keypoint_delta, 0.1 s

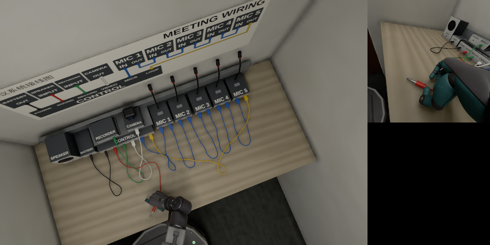R -148 1383 -174, -15 94 -30, -89 0 45, 9, tips 18 28 104, 18 68 105, 6 36 87, -9 31 78, -18 32 70. Base. Camera 1404, 0 98 18, 100 0 0

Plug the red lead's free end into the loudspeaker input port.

R498502495505501498497501503t500500500i500500500m500500500r500500500l500500500 B500500500
